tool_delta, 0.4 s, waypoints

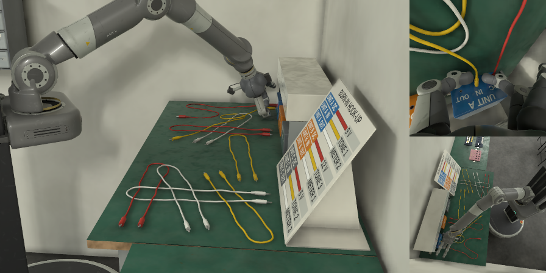R 240 539 1739, 45 84 29, 9 -37 93, 16, tips 0 -21 158, 30 125 157, 0 19 160, -30 124 158. Base. Camera 560, 0 35 94, 100 0 0

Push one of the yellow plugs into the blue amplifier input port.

R500500500500500500490t500506500i500500500m500495500r500501499
